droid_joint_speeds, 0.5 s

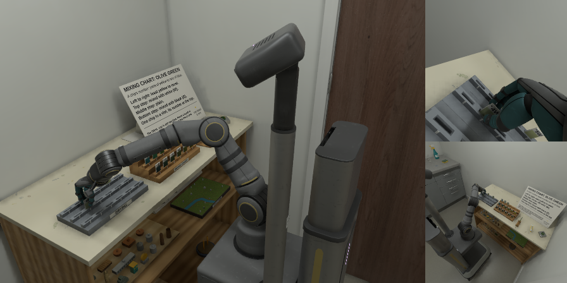R joints 7 29 52 88 -65 50 68, 551 240 857, 11 0 -99, 99 0 11, 16, tips 12 25 104, 18 54 106, 4 53 105. Torso joints 348. Base. Camera -280 794 1535, 47 -75 -46, -86 -51 -3

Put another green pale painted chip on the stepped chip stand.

[0.00, 0.00, 0.00, 0.00, 0.00, 0.00, 0.00, 0.95, 0.000, 0.013, 0.000, 0.000, -0.017, 0.000, 0.001, -0.011, 0.001, 0.000, 0.000, 0.000, 0.000]
